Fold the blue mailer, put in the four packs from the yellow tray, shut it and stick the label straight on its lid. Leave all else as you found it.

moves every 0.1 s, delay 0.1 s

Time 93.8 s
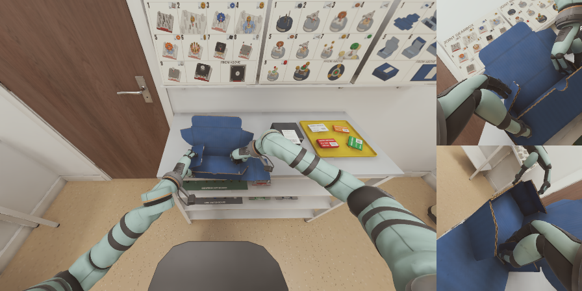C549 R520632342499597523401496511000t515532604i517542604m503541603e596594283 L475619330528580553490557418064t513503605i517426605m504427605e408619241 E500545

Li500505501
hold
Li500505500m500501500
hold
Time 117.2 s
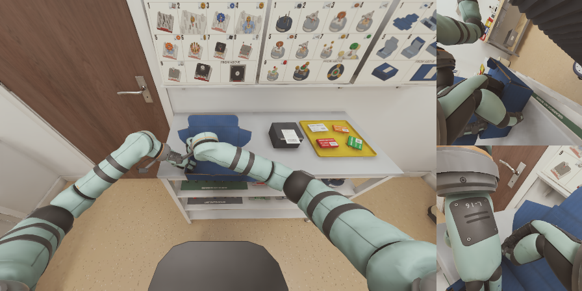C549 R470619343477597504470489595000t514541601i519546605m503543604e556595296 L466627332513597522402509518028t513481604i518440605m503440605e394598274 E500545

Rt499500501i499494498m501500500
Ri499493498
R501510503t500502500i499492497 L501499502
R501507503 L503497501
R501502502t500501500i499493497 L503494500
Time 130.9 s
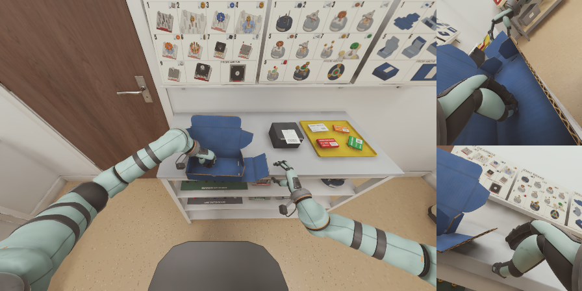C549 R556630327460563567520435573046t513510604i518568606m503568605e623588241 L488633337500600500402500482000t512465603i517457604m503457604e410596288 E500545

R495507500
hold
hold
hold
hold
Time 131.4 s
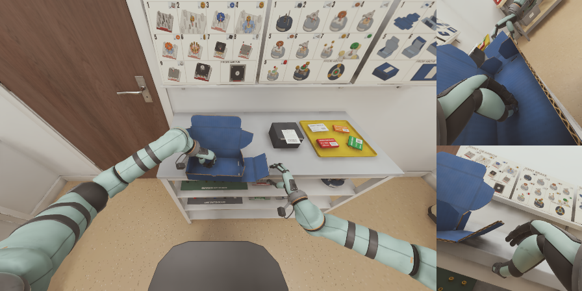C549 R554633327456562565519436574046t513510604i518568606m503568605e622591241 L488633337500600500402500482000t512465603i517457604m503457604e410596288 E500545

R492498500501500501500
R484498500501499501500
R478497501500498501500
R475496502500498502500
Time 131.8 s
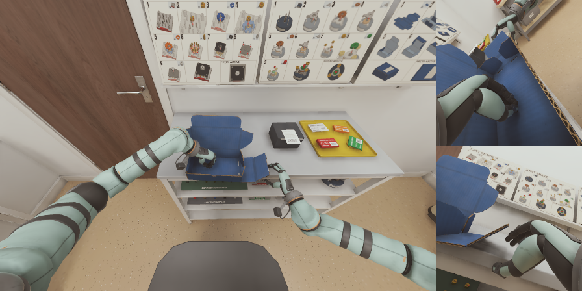C549 R549633327455561565519435574046t513510604i518568606m503568605e620593241 L488633337500600500402500482000t512465603i517457604m503457604e410596288 E500545

R476496501e490510510
R480496501500499500500
R485494501500498500500
R489491501
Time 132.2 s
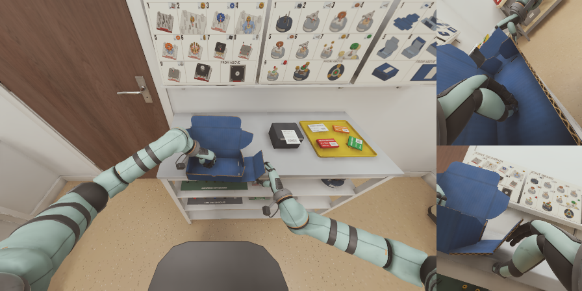C549 R540631328453560564519436574046t513510604i517568606m503568605e616598245 L488633337500600500402500482000t512465603i517457604m503457604e411596288 E500545

R492489501
R494488501
R494487501500499498500i502501500
R494487501500498497500
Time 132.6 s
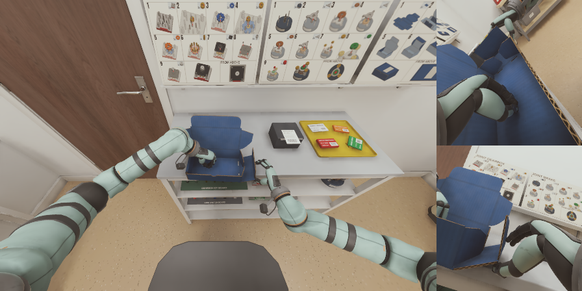C549 R537627328452560564518436574045t513510604i516567605m503568605e615598247 L488633337500600500402500482000t512465603i517458604m503457604e410596288 E500545

R493488502499497497500i502501500
R493489502499497496500
R493491502500497496500
R494494501500498497500t501501501
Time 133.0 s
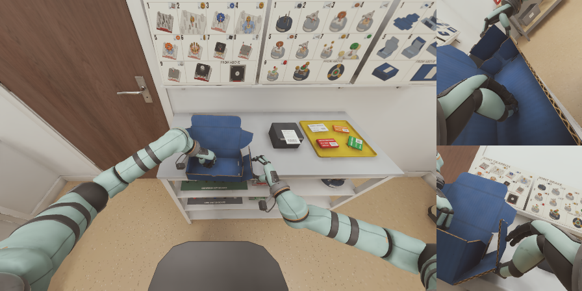C549 R534622329453564561511436576046t512510604i518568605m503568605e616596251 L488633337500600500402500482000t512465603i517458604m503457604e410596288 E500545

R497496501
Rt501502501
R500498500500499500500
hold
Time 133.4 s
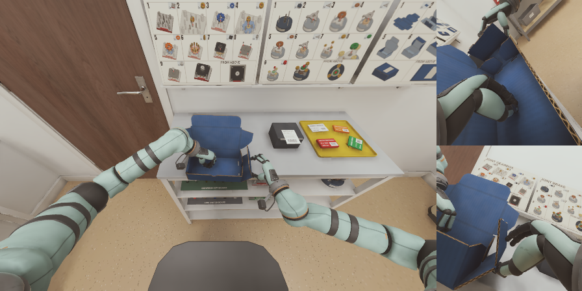C549 R533621329454565561509435576046t512510605i518568605m503568605e616595252 L488633337500600500402500482000t512465603i517458604m503457604e410596288 E500545

R499499500t501503500i500498500m500499500
Rt501507499i499495500m500497500
hold
Rt501504499i500497500m500499500e498505496
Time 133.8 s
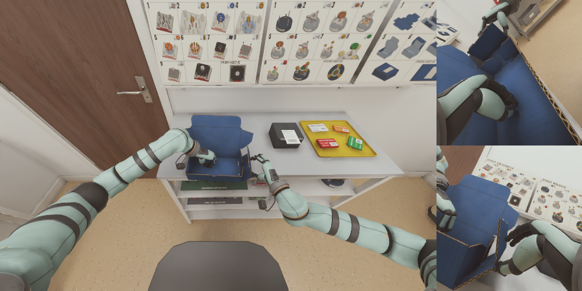C549 R533621329453564561509435576041t512513605i518567605m503567605e616595252 L488633337500600500402500482000t512465603i517458604m503457604e410596288 E500545

R499499500t501501500m500501500e493516483
Rt500499500i500501500e486525472
Rt500498500e482527468
Rm500501500e478527469
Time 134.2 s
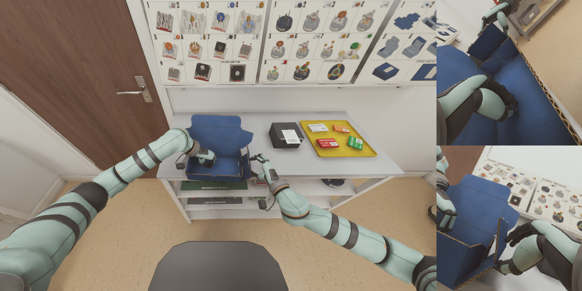C549 R533621329453565560509436576039t512514604i517565605m503567605e613601245 L488633337500600500402500482000t512465603i517458604m503457604e410596288 E500545

Rt501498500i500501500e477524472
Re483515482
Ri501501500
Rt500499500
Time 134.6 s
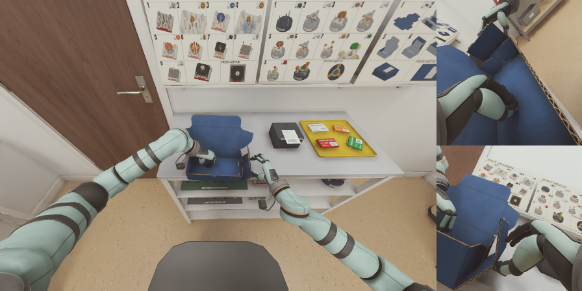C549 R533621329453565560509435576042t513513604i517566605m503567605e605610234 L488633337500600500402500482000t512465603i517458604m503457604e411596288 E500545

hold
Ri500501500
R499499500499501499500t500498500i500502500m500501500
R498498500499504496500
R497496500499508493500
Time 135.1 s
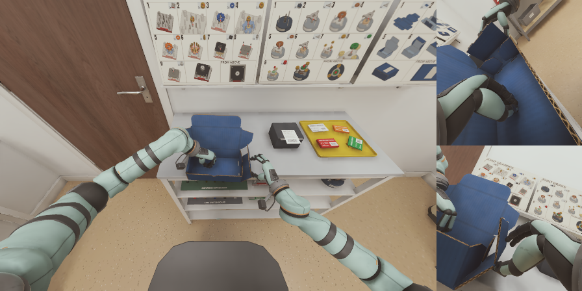C549 R533621329454565560509436576043t513512604i517567605m503568605e604610234 L488633337500600500402500482000t512465603i517458604m503457604e410596288 E500545

R495495500499511491500
R493495500499513489500i501501500
R493495500498514489500
R493495500497513489500t502501500
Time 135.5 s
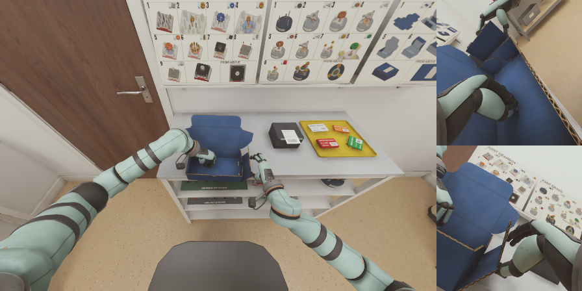C549 R532620329473571565512435575046t511510604i518568605m503568605e597616235 L488633337500600500402500482000t512465603i517458604m503457604e410596288 E500545

R491495501494512488500
R490496502492511488500i499499500
R490496502490510489500
R490497502490508489500t503501501
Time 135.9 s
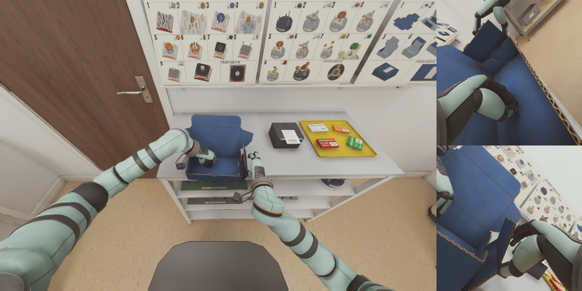C549 R529619330498579562515439578046t511510604i518569605m503568605e581622238 L488633337500600500402500482000t512465603i517458604m503457604e411596288 E500545

R491497502491500490500e479503515
R492498503492493493500e497499516
R495499503493488495500
R496499503494485497500
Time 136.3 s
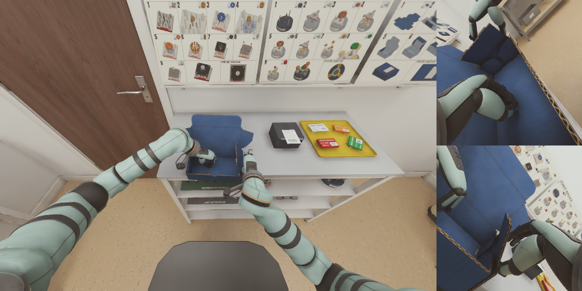C549 R526618330510586550508449586045t512511605i517568605m503568605e571624244 L488633337500600500402500482000t512465603i517457604m503457604e411596288 E500545

R496499503494484498500
R496499503495483498500
R497499502497482498500t501500499i501500500
R497499501498482499500t499500499
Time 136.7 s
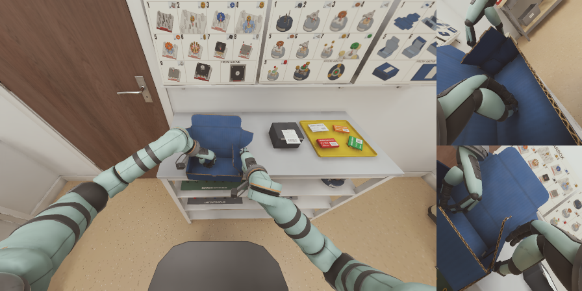C549 R524618331502590544484457589044t514511605i517568605m503568605e579621250 L488633337500600500402500482000t512465603i517457604m503457604e411596288 E500545

R497500501498483500500e531482515
R497500502498483499500i501500500
R497500501498482499500i501500500
R497500501498482500500
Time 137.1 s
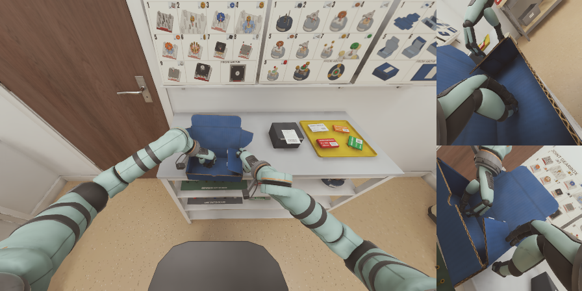C549 R522618332493591541460459582045t513511604i517568605m503568605e592614256 L488633337500600500402500482000t512465603i517458604m503457604e410596288 E500545

R498500502498482500500
R498499501498482499500
R498499501498482499500
R498500501497482499500
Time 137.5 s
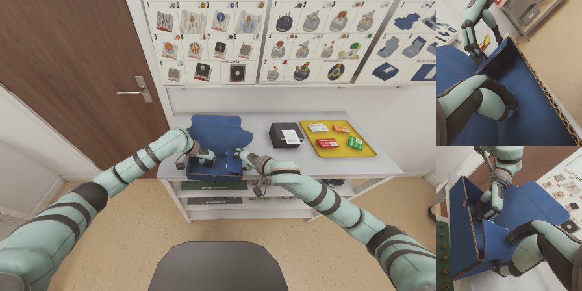C549 R520619332483592536438462569045t513511604i518569605m503568605e603603263 L488633337500600500402500482000t512465603i517458604m503457604e410596288 E500545

R499499501496483499500
R499499500495483498500
R499499500495482498500
R500499500496482498500i500499500
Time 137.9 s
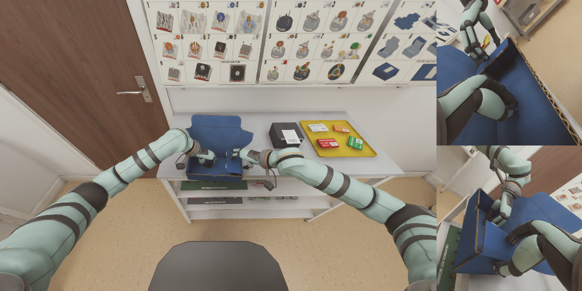C549 R520619332477594525421467552045t513511604i518569605m503568605e611589271 L488633337500600500402500482000t512465603i517458604m503457604e410596288 E500545

R500499500496483498500
R499499501495483498500i500498500
R499499501495483498500
R498499500496484497500
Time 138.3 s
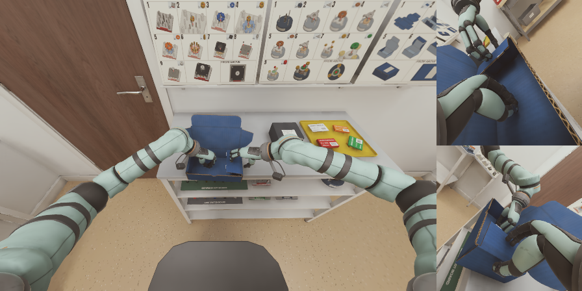C549 R519619332474596513409472531045t513511604i518569605m503568605e612577280 L488633337500600500402500482000t512465603i517458604m503457604e410596288 E500545

R497502500496487492500
R497505501496490487500
R497507501497493484500i500501500
R499509501498496485500
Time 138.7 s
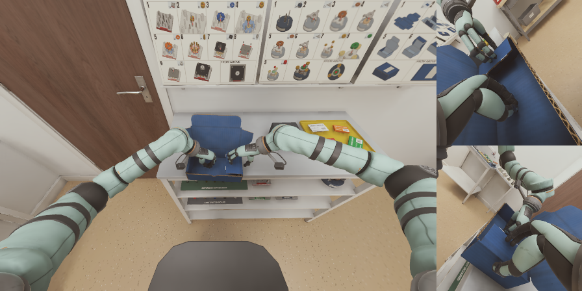C549 R519620332484599503402484513044t513511604i518567605m503568605e607574287 L488633337500600500402500482000t512465603i517458604m503457604e410596288 E500545

R503511500499498490500
R505512498501500494500
R504511495505500498500m501500501
R503509493509500499500
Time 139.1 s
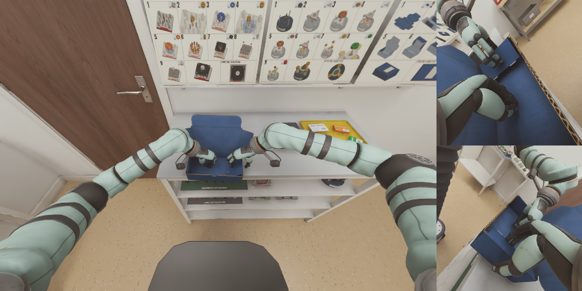C549 R520625332500600501400500509045t513511604i518568605m503569605e603571291 L488633337500600500402500482000t512465603i517457604m503457604e411596288 E500545

R503508491511500499500
R502507491511500500500m500498500
R501506492509500500500
R501504494506500499500i500498500
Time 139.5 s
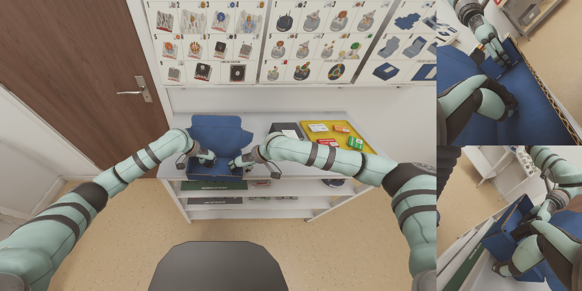C549 R521629329501599517400499509046t513511604i518569605m504569606e607574287 L488633337500600500402500482000t512465603i517457604m503457604e410596288 E500545

R501501497503500499500
R500500499501500500500
Ri500498500m500498499
Ri500498500
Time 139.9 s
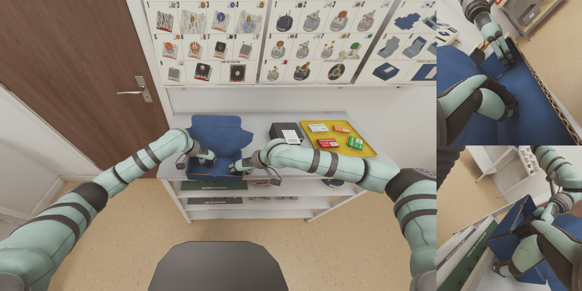C549 R521630327501597523400499509045t513511604i518569605m504568606e608576285 L488633337500600500402500482000t512465603i518457604m503457604e411596288 E500545

Rt501509500i500500501m500501499
Rt501514501i500498500m500499500
Rt501514501i500491501m500491501
Rt501513500i502492501m499493502
Ri503494501m498493502
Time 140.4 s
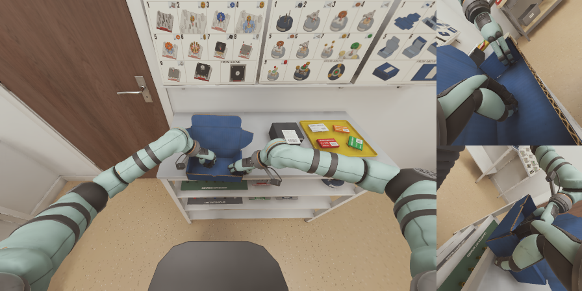C549 R521630327501597522400499509033t514522605i518568606m504567605e608576285 L488633337500600500402500482000t512465603i518457604m503457604e411596288 E500545

Ri502496501m498493502
Rt500506499i501496500m498491500
Rt500510497i501496500m500489498
Rt500512496i501496500
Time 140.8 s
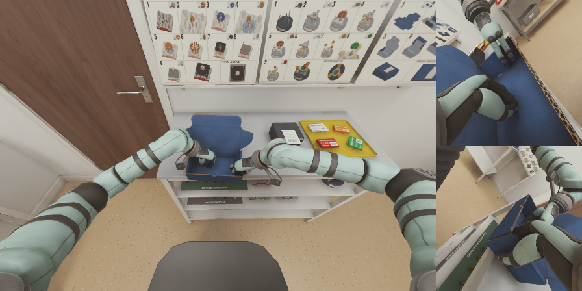C549 R521630327501597522400499509021t514528605i520562607m501561609e608576285 L488633337500600500402500482000t512465603i517457604m503457604e410596288 E500545

Rt500512496i501496500
Rt500513496i501496500
Rt499515495i500496500
hold
Rt499506498i495485496m502490496
R501499501t500514495i495480494m503487495
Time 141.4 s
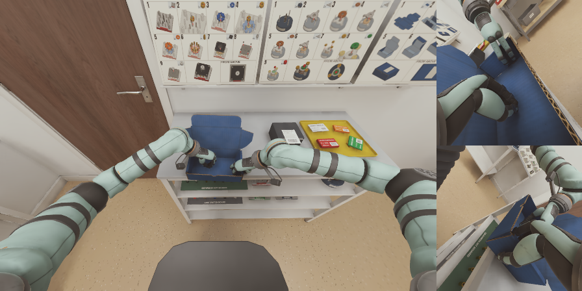C549 R521630327501597522400499509018t514529605i522560608m501559608e608576285 L488633337500600500402500482000t512465603i517458604m503457604e410596288 E500545

Rt502521491i496477492m502485494
R502499500501499499500t502525489i498479493
Rt502527487
Rt501521491i499490497
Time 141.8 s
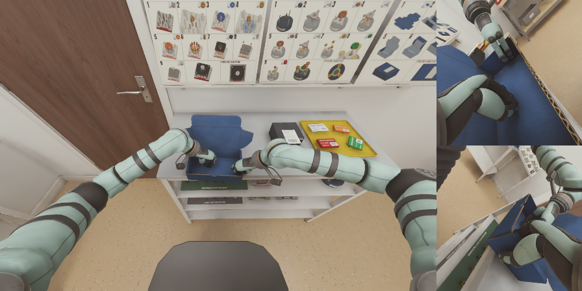C549 R522630327502597523400500508004t514532604i518548605m503549605e608576285 L488633337500600500402500482000t512465603i517458604m503457604e410596288 E500545

R501498499501500500500t501519491i499491496m501495498
hold
Rt501519491i499489496m501494497
R500498500500499500500t500518492i499489496
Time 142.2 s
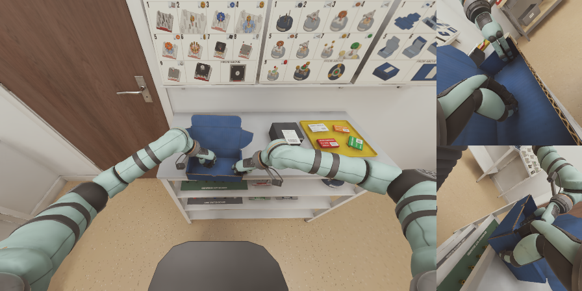C549 R522630327502597524400500508004t514533603i518550605m504550605e609576284 L488633337500600500402500482000t512465603i518458604m503457604e410596288 E500545

Rm500493497
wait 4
R500498499
R500497499
hold
Rm500492496
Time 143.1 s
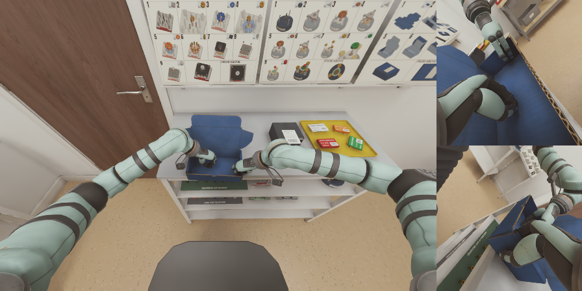C549 R522630327501597524400500507004t514533604i519550606m503550605e609576284 L488633337500600500402500482000t512465603i518458604m503457604e410596288 E500545

Rt500521490i499488496m500491496
Rt501525487i498485494m500490495
Rm501490495 L499502499
Rt501526487i499484494m501489495 L499497499
Rt500522490i500486495m501491496 L500492498
Rt500518492i500489496m501492496 L500487498t500504502i500496501m500497501
R500499501i498491497 L501485500501497499500
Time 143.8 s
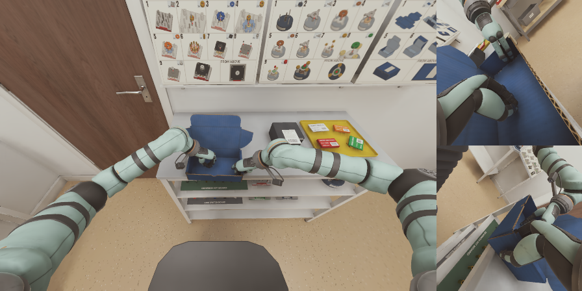C549 R522629327501597524400500507004t513533604i519549606m503550605e609575283 L488631336500600500402500482000t512464602i518457604m503456604e410595287 E500545

R500499505 L503485504501493499500
R500499509500499500500t499519492 L506482507502489500500i500499501
R500499512500498500500i499490496m500491496 L507478510502486500500e506496506
R501499514501498500500t500521490i499489495m500490495 L508476510503485499500
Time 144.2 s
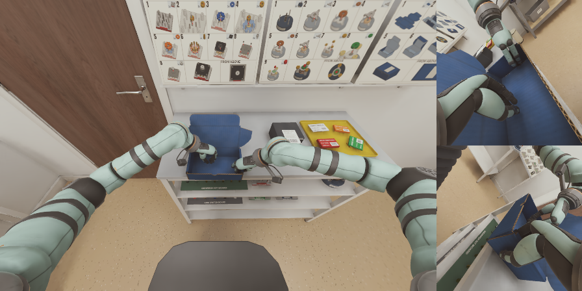C549 R522629329501597524400499507004t513533604i518549606m504550605e608575285 L490624338500600502404501472002t512468604i518453605m503454605e410593290 E500545

R501499514501498500500t501523488i499487495m500489495 L509475510503484499500
R500498513500498500500t502526486i499486494m501489494 L508476510503484499500
R499498513500498500500 L508476510503485499500
R500498511i498487495 L507479508502486499500
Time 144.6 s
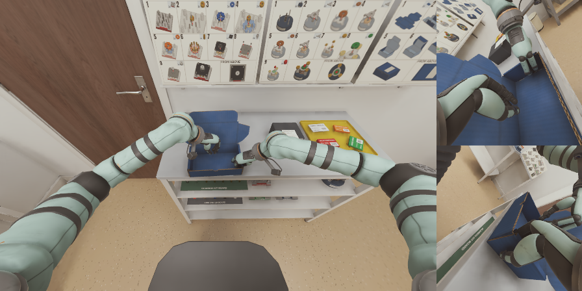C549 R523630336500597524400499503004t512533604i519549605m502550605e605574287 L493614343500600506414503449002t512468605i518453606m503453605e413590293 E500545

R500499509500499499500t502525487i497488496m501488494 L506483506502489499500
R500499505t500518492i498492498m500490496 L504489503502494500500
Rt501520491i499490496m500489495 L501495501
Rt501518492m501490496
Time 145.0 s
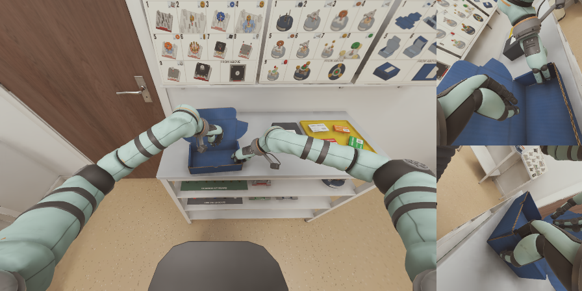C549 R523630340500597524400500501004t512533604i518549606m503551605e603574289 L496607347500600508423505436002t512468605i518453606m503453605e416587296 E500545

Ri499490496m501491496
Ri498491497
hold
L499498499
R499499498 L498498499
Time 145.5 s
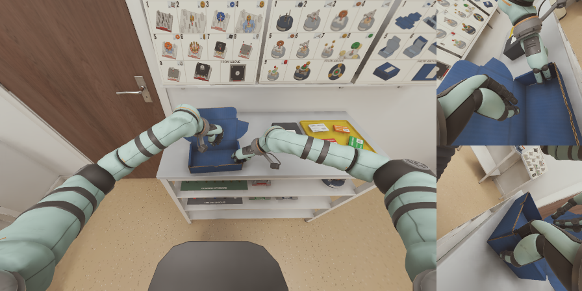C549 R523630340500597524400500501004t512533604i518549606m502550605e603574289 L496607347500600509423505436002t512468605i518453606m503453605e416587296 E500545

L498499499
hold
L499499499500499500500
hold
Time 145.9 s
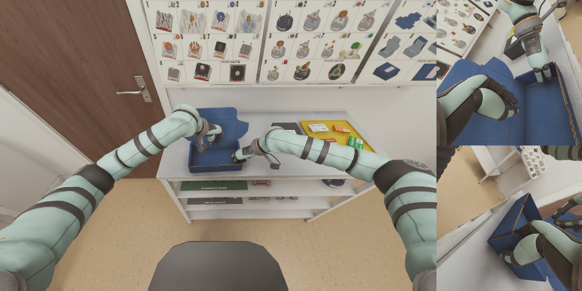C549 R523630340500597524400500501004t512533604i518549606m502550605e603574289 L496607347500600509423505436002t512468605i518453606m503453605e416587296 E500545

L502499499500499500500
L508499502500495499500
L514500506499491499500
L520502508498488497500
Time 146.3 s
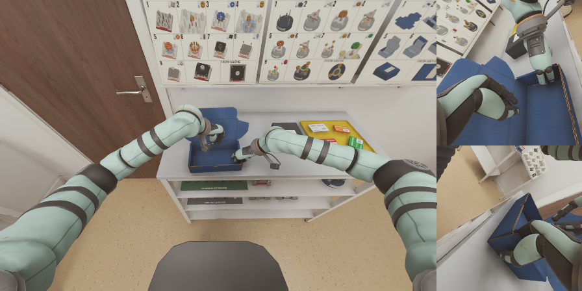C549 R523630340500597524400500501004t512533604i518549606m502550605e604574289 L498608348500600508427506431002t512468605i518453606m503453605e418588297 E500545

L523502508498486496500
L523502506498485494500
L522502505498485492500
L521503504498486491500
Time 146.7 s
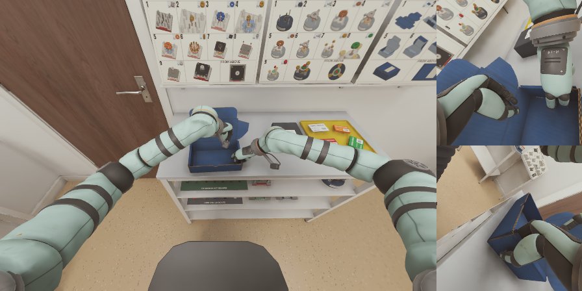C549 R523630340500597524400500501004t512533604i518549606m502550605e603574289 L508609352506600504444507417002t512468605i518453606m503453605e428589299 E500545

L521503503498487491500
L521503502498487491500
L518504502498488491500
L511508501499493494500e507501500
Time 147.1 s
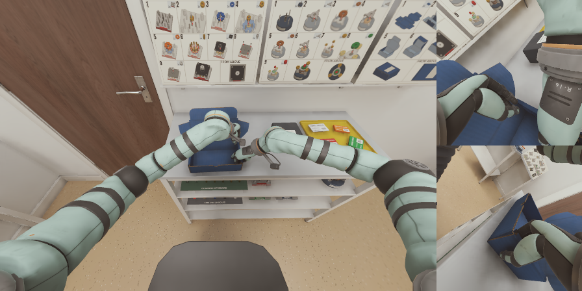C549 R523630340500597524400500501004t512533604i518549606m502550605e603574289 L518611354519598503464509407002t512468605i518453606m503453605e437592298 E500545

L505511499500497497500e498496503
L500509499
Rt500518492i499489496 L499507499
L499507499500500500500
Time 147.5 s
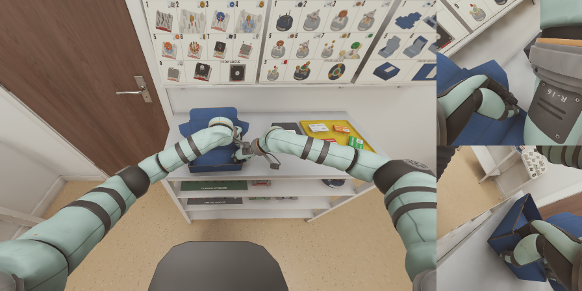C549 R523630340500597524400500501004t512533604i518549606m502550605e603574289 L521616354523597503469510406002t512468605i518453606m503453605e438592297 E500545

L499506499
L499507499
L499509499
Rt501521490m501491495 L500510500
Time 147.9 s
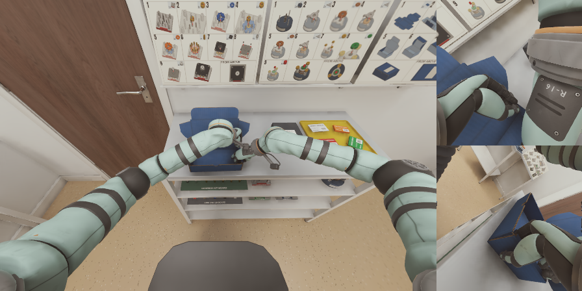C549 R523630341500597524400500501004t511533604i518549606m502550605e603574290 L521618354523597503469510406001t514467604i518453606m503453605e438593297 E500545

Rt502524489i500487495m502490495 L500511500
Rt502527486i499485494m502490495 Lt496503501
Ri499486494m501490495 Lt495504501
Rm500489495 Lt494505501
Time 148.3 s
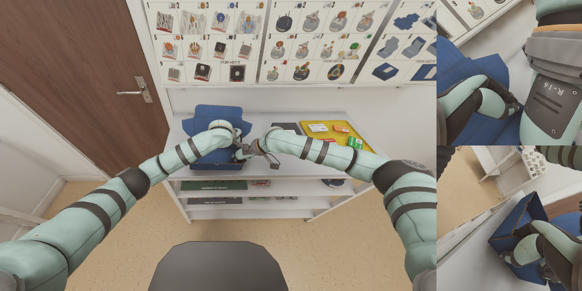C549 R523630341500597524400500501004t511532604i518549606m503549604e603575290 L521618355523597503469510406000t516465603i518453606m503453605e438593298 E500545

Lt493506502
Rt501519492i499491497m501493497 Li500501499
Rt500505498i500498499m501499499 Lt492507502
Rt500499500i500501500m501501500 Lt491507502
